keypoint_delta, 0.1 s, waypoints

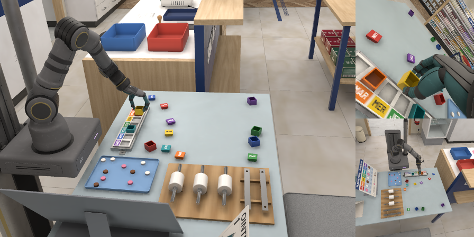R -201 761 1373, 0 100 0, 99 0 -15, 29, tips 13 18 104, 18 60 105, 3 60 105. Base. Camera 1682, -3 51 86, 100 5 0

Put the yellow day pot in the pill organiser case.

R480518514513500498486501501t501516496i500489497m500495499 B500499500
